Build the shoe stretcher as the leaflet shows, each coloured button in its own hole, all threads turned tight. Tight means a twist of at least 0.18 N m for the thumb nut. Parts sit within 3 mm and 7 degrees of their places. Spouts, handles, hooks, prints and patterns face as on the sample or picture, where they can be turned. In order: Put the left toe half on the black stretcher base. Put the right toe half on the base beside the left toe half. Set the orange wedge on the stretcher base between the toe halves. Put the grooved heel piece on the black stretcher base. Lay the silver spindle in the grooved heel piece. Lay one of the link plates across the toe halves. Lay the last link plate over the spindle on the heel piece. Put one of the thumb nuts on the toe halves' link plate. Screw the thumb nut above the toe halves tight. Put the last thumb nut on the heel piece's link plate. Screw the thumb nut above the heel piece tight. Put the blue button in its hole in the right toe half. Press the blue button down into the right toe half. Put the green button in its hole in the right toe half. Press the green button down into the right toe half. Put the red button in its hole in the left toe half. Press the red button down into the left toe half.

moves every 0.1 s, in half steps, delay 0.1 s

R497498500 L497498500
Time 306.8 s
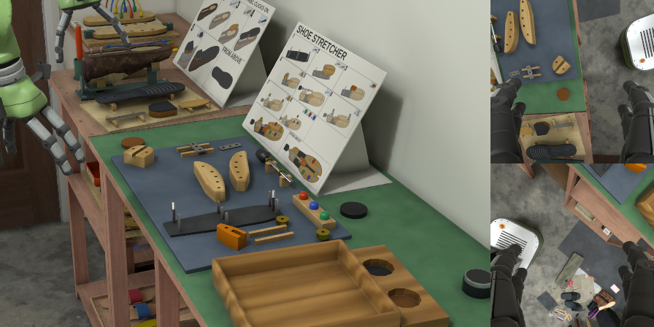C525 R410646561520597511588487455126t518426647i518574647m482574647r482426647e330622558 L415636681521597486404518478126t518574647i518426647m482426647r482574647e334603663

R503496503
R510490510
R523482515
R533476522
R539472525
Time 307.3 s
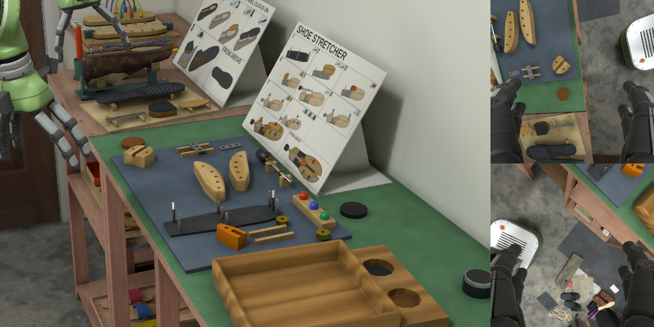C525 R415643564520597511588488455126t518426647i518574647m482574647r482426647e336621558 L415636681521597486404518478126t518574647i518426647m482426647r482574647e335603663

R539472525
R531476522e535480502
R520482515e523482502
R509488508e511490501
hold
